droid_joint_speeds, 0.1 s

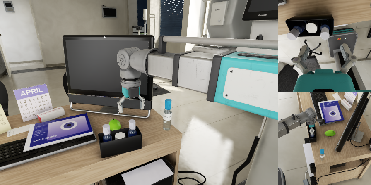R joints -20 72 72 0 -90 26, 638 211 169, 0 1 -100, -11 -99 -1, 69. Torso joints 614. Camera 134 418 465, 84 -40 -38, -43 -90 -1

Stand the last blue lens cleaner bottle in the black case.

[0.00, 0.001, 0.001, 0.00, 0.00, 0.00, 0.01, 0.102]
